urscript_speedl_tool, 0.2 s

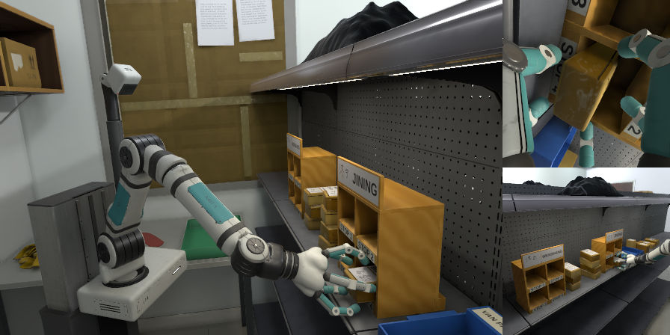R 212 423 698, 93 36 11, 35 -76 -55, 93, tips 0 -53 146, 58 -19 146, 30 42 146, -35 48 147, -52 -17 146. Base. Camera 479, -1 21 98, 100 6 0

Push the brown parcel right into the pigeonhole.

speedl(in_tool([-0.003, -0.006, -0.016, 0.00, 0.00, 0.00]), a=5)
rq_move(106)
set_thumb([0.000, 0.000, 0.000])
set_index([-0.014, 0.004, 0.000])
set_middle([0.000, 0.000, 0.000])
set_ring([0.004, -0.006, 0.000])
set_little([0.008, 0.003, 0.001])
set_base([0.000, 0.000, 0.00])
